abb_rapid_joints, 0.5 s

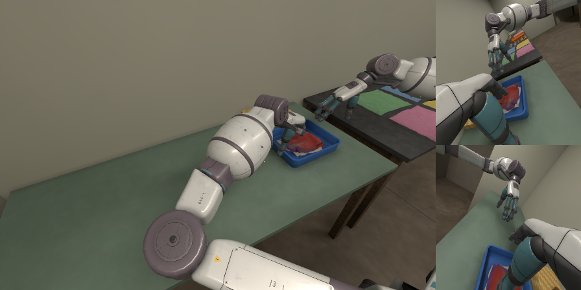R joints 141 80 -89 112 124 -64 -37, 633 -330 245, 8 15 -99, 39 91 17, 119, tips 22 -14 152, 30 130 154, 5 130 155. L joints 132 39 -80 112 105 -56 -9, 646 -62 235, 3 -13 -99, -15 98 -13, 119, tips 21 13 152, 30 -130 154, 6 -130 154. Torso joints 282. Base. Camera 278 513 773, 64 -41 -65, -58 -82 -5
T_ROB_R: MoveAbsJ [141.1,80.3,-89.5,112.1,124.5,-64.3,-37.3], vmax, fine, tool0;
T_ROB_R: g_MoveTo 119.0;
T_ROB_R: Set_thumb [22.0,-14.0,151.6];
T_ROB_R: Set_index [30.2,129.7,153.6];
T_ROB_R: Set_middle [5.4,129.7,154.7];
T_ROB_L: MoveAbsJ [131.8,39.5,-80.5,112.2,104.5,-56.3,-8.6], vmax, fine, tool0;
T_ROB_L: g_MoveTo 119.0;
T_ROB_L: Set_thumb [21.1,13.4,152.0];
T_ROB_L: Set_index [29.9,-129.8,153.5];
T_ROB_L: Set_middle [5.8,-130.0,154.3];
Set_torso [282.3];
Set_base [0.0,0.0,0.0];

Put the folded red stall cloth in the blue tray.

T_ROB_R: MoveAbsJ [142.2,86.2,-88.7,124.5,119.8,-58.5,-25.3], vmax, fine, tool0;
T_ROB_R: Set_thumb [21.9,-14.1,152.3];
T_ROB_R: Set_index [30.1,129.7,153.6];
T_ROB_R: Set_middle [5.5,129.5,154.6];
T_ROB_L: MoveAbsJ [130.6,54.5,-78.5,120.0,105.4,-54.5,-7.4], vmax, fine, tool0;
T_ROB_L: Set_thumb [21.4,13.3,152.1];
T_ROB_L: Set_index [29.8,-130.1,153.5];
T_ROB_L: Set_middle [5.8,-129.6,154.2];
Set_base [0.1,0.1,0.0];
